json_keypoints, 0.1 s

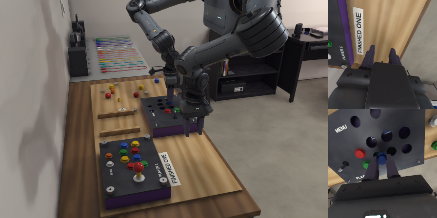R 254 -76 107, 0 0 -100, -17 -99 0, 23. L 268 299 143, 0 1 -100, -100 0 0, 40. Base. Camera 598 1168 720, -22 -86 -46, -97 25 0
{"right": {"points": [253.6, -75.2, 227.5, 257.5, -54.4, 107.4, 250.0, -97.2, 107.5]}, "left": {"points": [268.0, 298.6, 262.7, 238.2, 299.2, 142.7, 298.2, 299.3, 142.8]}, "base": [0.0, 0.0, 0.000]}

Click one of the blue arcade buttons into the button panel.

{"right": {"points": [253.2, -61.2, 219.4, 256.5, -43.3, 99.4, 250.2, -79.3, 99.5]}, "left": {"points": [267.2, 297.7, 262.7, 237.3, 298.0, 142.7, 297.3, 298.2, 142.8]}, "base": [-0.1, 0.1, 0.000]}
